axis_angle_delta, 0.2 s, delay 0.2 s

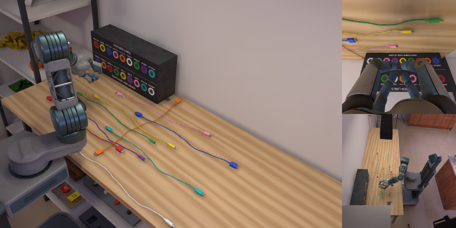R 546 186 166, 71 -3 -71, 53 69 50, 21, tips 0 -20 158, 20 0 158, 0 20 157, -20 0 158. Base. Camera -324 -940 1026, 63 48 -62, 64 -77 5

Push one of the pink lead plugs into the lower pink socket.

position: 0.9 -0.4 -0.4; rotation: 0.02 0.06 1.00 6.9; gripper: 2.4; thumb: 0.0 -0.2 0.0; index: 0.2 0.0 0.0; middle: 0.0 0.2 0.0; ring: -0.1 0.0 0.0
base: 0.0 0.0 0.0
